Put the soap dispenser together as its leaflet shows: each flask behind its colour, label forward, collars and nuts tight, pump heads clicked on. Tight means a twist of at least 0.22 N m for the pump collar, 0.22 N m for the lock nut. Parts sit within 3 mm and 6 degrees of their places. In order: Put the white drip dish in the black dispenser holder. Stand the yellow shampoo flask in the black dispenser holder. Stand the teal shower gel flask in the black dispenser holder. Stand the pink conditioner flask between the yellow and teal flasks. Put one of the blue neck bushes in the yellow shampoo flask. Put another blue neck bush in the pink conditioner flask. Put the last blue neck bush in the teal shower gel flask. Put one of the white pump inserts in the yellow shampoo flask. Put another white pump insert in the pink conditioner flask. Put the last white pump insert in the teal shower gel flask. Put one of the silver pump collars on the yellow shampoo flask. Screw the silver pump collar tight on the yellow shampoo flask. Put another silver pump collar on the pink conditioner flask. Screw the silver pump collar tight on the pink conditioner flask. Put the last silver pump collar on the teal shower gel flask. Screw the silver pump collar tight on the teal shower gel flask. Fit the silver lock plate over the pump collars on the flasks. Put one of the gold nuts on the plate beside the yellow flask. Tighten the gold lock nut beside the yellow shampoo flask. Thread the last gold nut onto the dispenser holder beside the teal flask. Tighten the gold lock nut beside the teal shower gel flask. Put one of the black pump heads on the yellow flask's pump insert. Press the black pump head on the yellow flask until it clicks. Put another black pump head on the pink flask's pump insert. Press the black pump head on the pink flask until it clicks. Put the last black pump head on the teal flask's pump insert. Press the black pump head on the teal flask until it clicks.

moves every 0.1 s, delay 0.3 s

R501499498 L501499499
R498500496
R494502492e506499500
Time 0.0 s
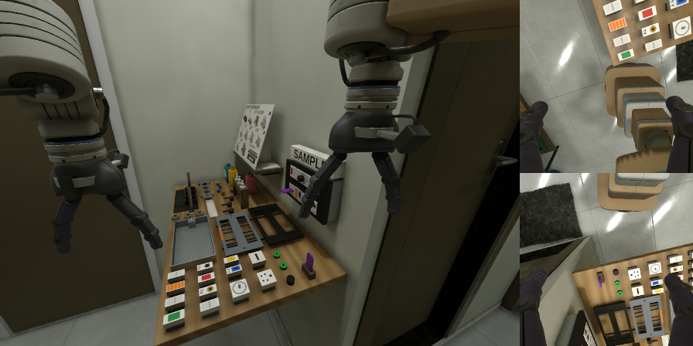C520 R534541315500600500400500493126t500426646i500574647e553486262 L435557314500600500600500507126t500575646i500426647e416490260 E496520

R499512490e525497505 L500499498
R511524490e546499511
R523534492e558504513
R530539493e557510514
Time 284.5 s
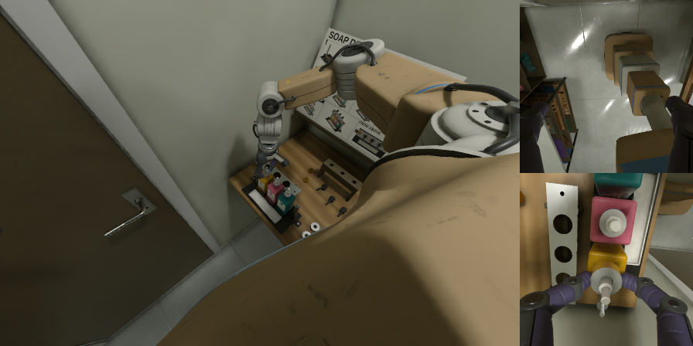C555 R505649352500600500425500434026t500478645i500521646e551551348 L403556254512598486577500564126t500575646i500426647e400483208 E460555

R500499499500522500500
R501499499500522500500
R500498498500521500500
R500498498500521500500
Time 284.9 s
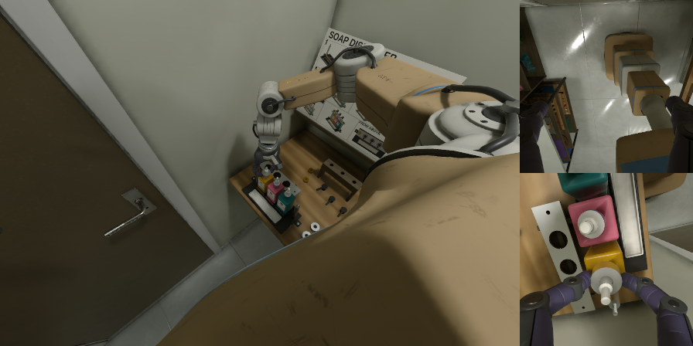C555 R505649352500600500406500466026t500478645i500521646e552553347 L403556254512598486577500564126t500575646i500426647e400483208 E460555

R500498498500522500500
R500498498500522500500
R500498499500521500500e498500500
R500498499500522500500
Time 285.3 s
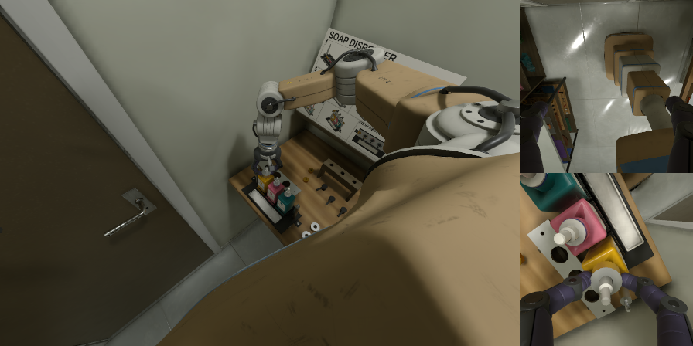C555 R505649352500600500400500499026t500478645i500521646e552555347 L403556254512598486577500564126t500575646i500426647e400483208 E460555

R500498498500522500500
R500498498500517500500
R501498498500508500500
hold
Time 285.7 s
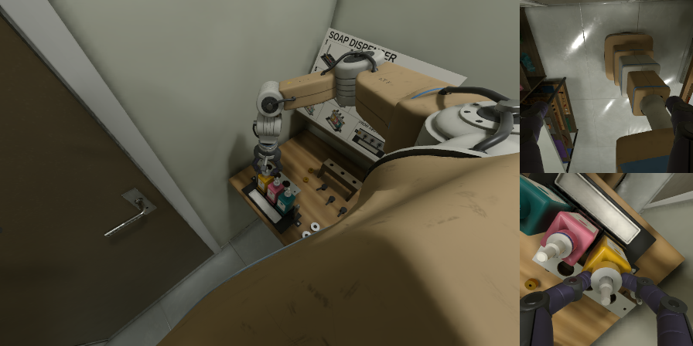C555 R505649352500600500405500531026t500478645i500521646e552555347 L403556254512598486577500564126t500575646i500426647e400483208 E460555

hold
R500498499500503500500
R500499499500507500500
R500499498500508500500
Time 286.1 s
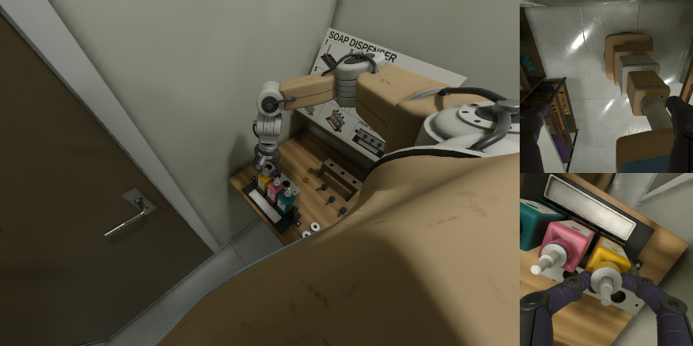C555 R505649352500600500409500541026t500478645i500521646e553556347 L403556254512598486577500564126t500575646i500426647e400483208 E460555

R500499498500507500500
R500499499500505500500
hold
hold
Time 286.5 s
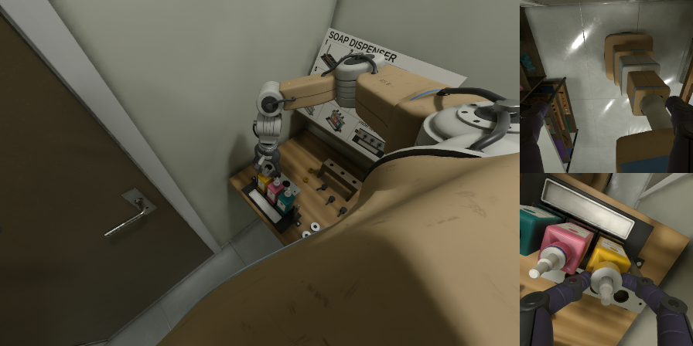C555 R505649352500600500412500548026t500478645i500521646e553556347 L403556254512598486577500564126t500575646i500426647e400483208 E460555

R501499498501506500500
R501499498501511500500
R500499499500508500500
R500498499
